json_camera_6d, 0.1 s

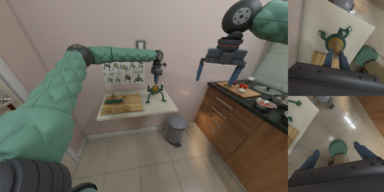R 299 -69 413, 0 84 55, 91 22 -34, 110. L 104 -126 840, 0 84 55, 33 52 -79, 20. Camera 534, 0 -83 -55
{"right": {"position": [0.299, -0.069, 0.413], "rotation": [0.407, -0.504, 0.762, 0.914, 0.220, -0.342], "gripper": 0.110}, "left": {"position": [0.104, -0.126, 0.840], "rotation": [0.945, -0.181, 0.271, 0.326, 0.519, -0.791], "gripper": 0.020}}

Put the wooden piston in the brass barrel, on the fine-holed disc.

{"right": {"position": [0.299, -0.069, 0.413], "rotation": [0.407, -0.504, 0.762, 0.914, 0.220, -0.342], "gripper": 0.110}, "left": {"position": [0.104, -0.107, 0.853], "rotation": [0.945, -0.182, 0.272, 0.327, 0.517, -0.791], "gripper": 0.000}}
